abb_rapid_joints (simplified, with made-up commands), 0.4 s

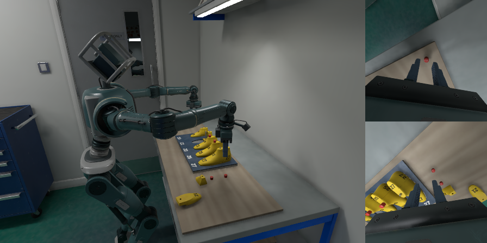R joints 107 62 -107 83 -82 89 -132, 495 -411 123, 0 0 -100, -47 -88 0, 31. L joints 85 27 -83 40 -96 89 -122, 631 303 55, 0 0 -100, 70 -71 0, 31. Torso joints 366. Base. Camera 69 -1115 579, 29 89 -35, 95 -32 -4
T_ROB_R: MoveAbsJ [107.0,62.2,-106.9,83.2,-82.1,89.1,-132.0], v10, fine, tool0;
T_ROB_R: g_MoveTo 31.1;
T_ROB_L: MoveAbsJ [84.8,26.9,-83.0,40.2,-96.3,89.4,-122.4], v10, fine, tool0;
T_ROB_L: g_MoveTo 30.5;
Set_torso [365.9];
Set_base [0.0,0.0,0.0];

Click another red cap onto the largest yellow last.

T_ROB_R: MoveAbsJ [99.9,65.2,-108.7,82.6,-85.1,81.1,-124.8], v200, fine, tool0;
Set_base [0.0,-0.1,0.0];
